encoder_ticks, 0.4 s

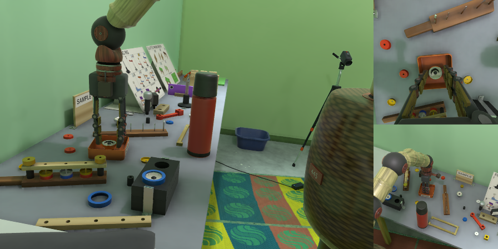R joints 13 51 19 69 0 41 -102, 715 -157 45, 0 0 -100, -100 1 0, 46. Torso joints 183. Camera 542 586 350, -5 -95 -32, -100 2 8
2195,2629,2259,2837,2048,2516,884,46,183

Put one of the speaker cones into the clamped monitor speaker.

2219,2587,2243,2845,2051,2560,858,56,183
